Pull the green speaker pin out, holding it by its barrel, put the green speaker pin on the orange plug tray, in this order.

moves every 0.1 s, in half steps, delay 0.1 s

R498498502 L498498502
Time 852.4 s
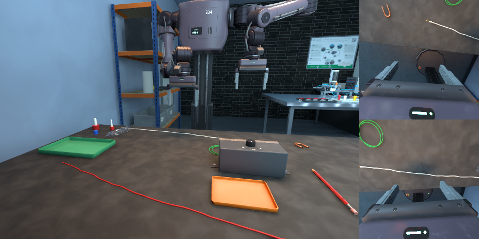C513 R505527447500600500402500517110e486485535 L584509457500600500402500517110e647413480

B502500500
B507499499
B514497499
B521496499
B527495498
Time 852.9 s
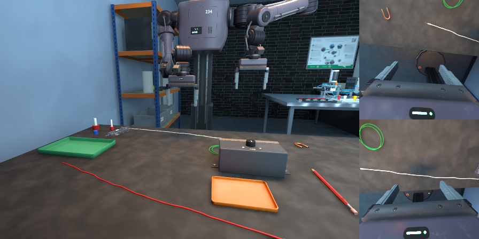C513 R504527443500600500402500518110e484485532 L582509453500600500402500518110e646413477

B533494497
B537493497
B541492497
B545492497
B548492497
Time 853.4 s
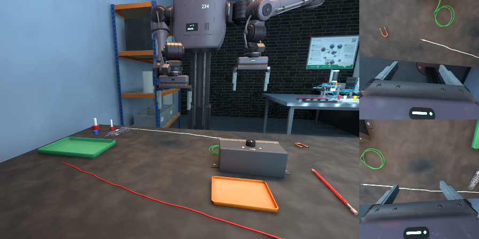C513 R496527426500600500402500519110e477485514 L574510436500600500402500519110e638413458

R498500502 B549491496
B549491496
B548491496
B547491496
B545492497
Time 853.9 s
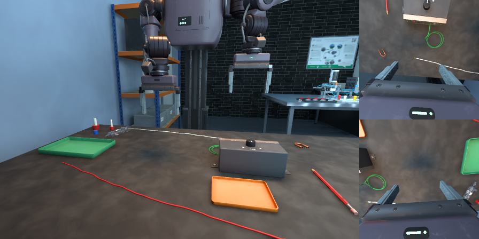C513 R485527401500600500402500520110e467485490 L563510409500600500402500520110e627413431

B541493497
B537493497
B532494498
B526495498
B520496498
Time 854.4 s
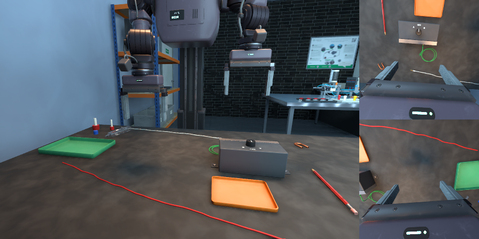C513 R475527381500600500402500521110e458485470 L554510388500600500402500521110e618413410

B514497499
B507499500
hold
hold
L499510510496500500460
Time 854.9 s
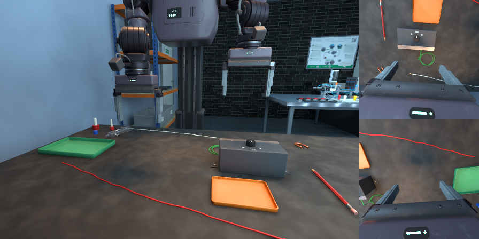C513 R472527375500600500402500521110e456485464 L551509382500600500402500521110e616413403

L496528515494500501460
L493552521486500502460
L491572523476500505500
L494584519473500507460
L495582511475500507460e499536508
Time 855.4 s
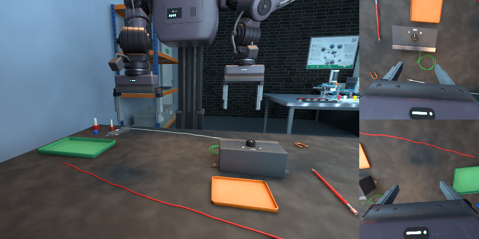C513 R472527375500600500402500521110e456485464 L550521386498599490402500521086e616418405

L496570500480500504460
L495554495486500502466
L495538495
L496522497
L500510500
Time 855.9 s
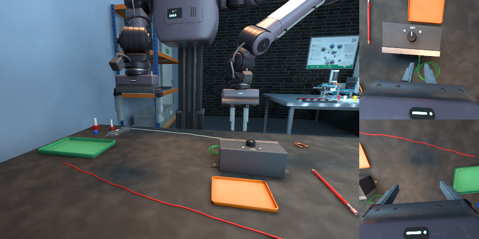C513 R472527375500600500402500521110e456485464 L549539386495597475402501521026e615426405

hold
L500498502
hold
hold
hold
L496498502
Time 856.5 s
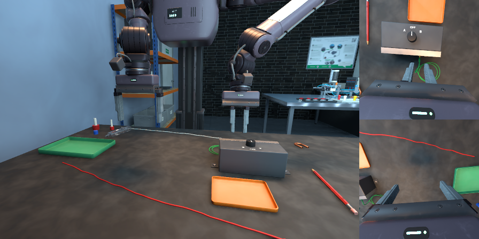C513 R472527375500600500402500521110e456485464 L549540386495597475402500521026e615427405

hold
hold
hold
L496508500
L495522495498498500500
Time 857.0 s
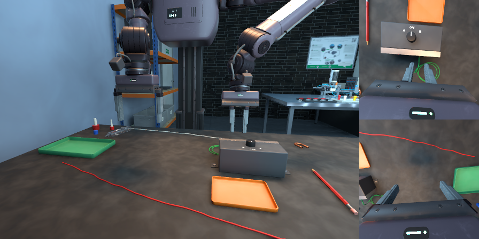C513 R472527375500600500402500521110e456485464 L549540386495597475402500521026e615427405

L495532493
L497536492
L497530492500500502500
L498524496
L498516498e487506492
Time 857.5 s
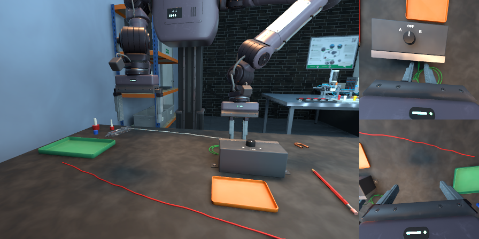C513 R472527375500600500402500521110e456485464 L548549383494597474402500520026e611431403

L498510500
hold
hold
L500498502500500500474
hold
hold
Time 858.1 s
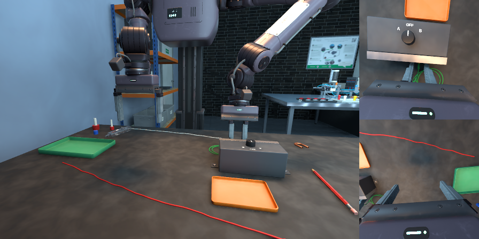C513 R472527375500600500402500521110e456485464 L548551383494597474402500520026e610432402

hold
hold
hold
hold
hold
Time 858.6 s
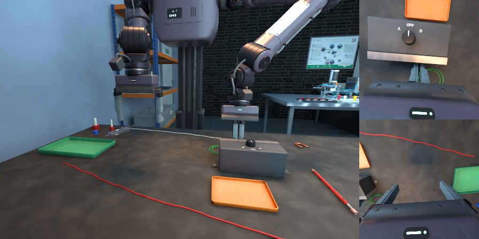C513 R472527375500600500402500521110e456485464 L548551383494597475402500520004e610432402

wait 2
L499498506
L499498510
L500498518
L503498526
L504498532
L504498530
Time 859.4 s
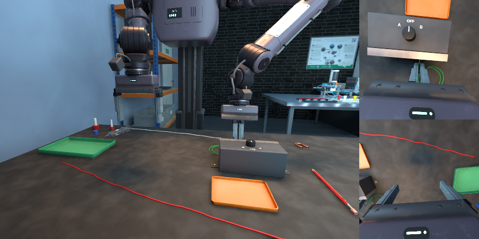C513 R472527375500600500402500521110e456485464 L549551385494596474402500520004e611432403

L502498520
L502500514
L501500508
hold
hold
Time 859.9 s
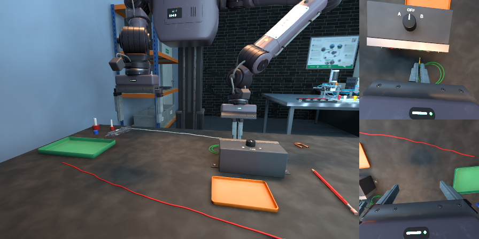C513 R472527375500600500402500521110e456485464 L549551389494597474402499520004e612432404

hold
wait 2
L498486502
L498468502
L498442500
L497422494500500498500
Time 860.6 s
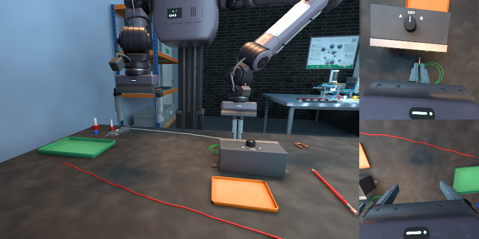C513 R472527375500600500402500521110e456485464 L549547389494597475402499520004e614431405

L491414479
L487414463504500498500
L483424444508500497500e481466474
L479438428512500497500
L476454416514500496500
